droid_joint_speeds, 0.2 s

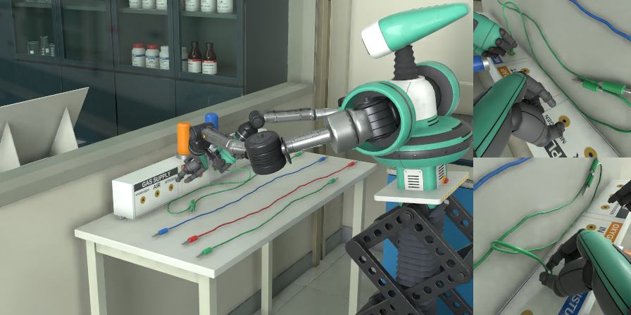R joints 76 14 -73 54 63 -48 -71, 706 -38 832, 64 -26 -72, 0 94 -34, 0, tips 20 36 124, 17 55 125, 6 44 65, -9 41 57, -21 40 52. L joints 75 38 -70 69 77 -50 -84, 695 202 863, 65 26 -72, 0 94 34, 15, tips 15 -26 124, 15 -68 125, 6 -43 74, -10 -41 66, -21 -39 60. Torso joints 232. Base. Camera -616 1866 1574, 53 -80 -29, -83 -55 0

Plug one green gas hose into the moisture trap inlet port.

[-0.03, 0.11, -0.02, 0.22, -0.08, -0.03, 0.15, 1.00, 0.010, -0.062, 0.021, -0.007, 0.054, 0.021, 0.000, 0.000, 0.000, 0.000, 0.000, 0.000, 0.000, 0.000, 0.000, 0.00, 0.01, 0.00, 0.02, -0.01, 0.00, 0.02, 0.90, 0.002, -0.032, -0.006, 0.005, 0.031, -0.010, 0.000, 0.000, 0.000, 0.000, 0.000, 0.000, 0.000, 0.000, 0.000, 0.000, 0.002, 0.000, 0.00]
